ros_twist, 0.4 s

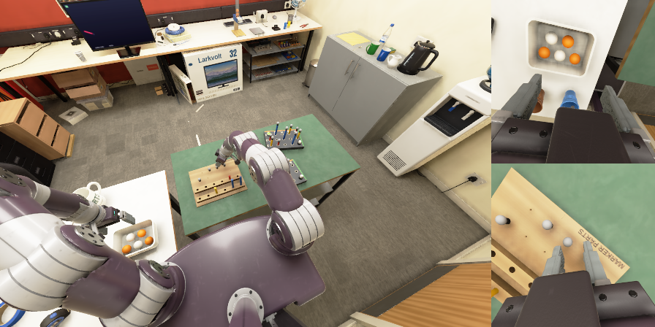R 612 -100 832, 27 30 -91, 75 -66 0, 32. L 361 384 990, 0 0 -100, 0 -100 0, 94. Base. Camera 9 -26 1700, 51 -21 -83, -38 -92 0

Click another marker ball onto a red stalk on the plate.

right_twist: {linear: {x: 0.009, y: 0.047, z: -0.024}, angular: {x: 0.00, y: 0.00, z: 0.00}}
right_gripper: {position: 0.032}
left_twist: {linear: {x: 0.000, y: 0.001, z: 0.000}, angular: {x: 0.00, y: 0.00, z: 0.00}}
left_gripper: {position: 0.094}
cmd_vel: {linear: {x: 0.000, y: 0.000}, angular: {z: 0.000}}
